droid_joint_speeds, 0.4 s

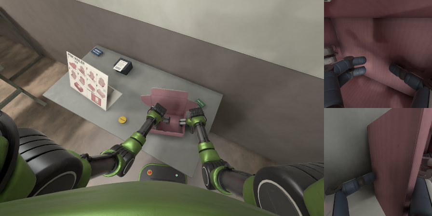R joints -9 2 74 -11 -77 -76, 464 -111 10, 6 49 -87, 2 87 50, 11, tips 0 -12 124, 12 16 129, -12 15 130. L joints -24 6 71 -18 -78 -64, 474 30 17, 8 -41 -91, 9 91 -40, 45, tips 0 31 129, 12 -31 131, -12 -31 131. Torso joints 784. Base. Camera 92 6 970, 46 4 -89, 9 -100 0

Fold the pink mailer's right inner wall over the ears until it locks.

[-0.05, -0.06, 0.34, -0.08, -0.30, 0.02, 0.63, 0.000, -0.048, 0.011, 0.000, 0.032, 0.005, 0.000, 0.034, 0.003, 0.00, -0.02, 0.07, 0.00, -0.05, -0.02, 0.50, 0.000, 0.003, 0.000, 0.000, 0.000, 0.000, 0.000, 0.000, 0.000, 0.001, 0.000, 0.000, 0.000]
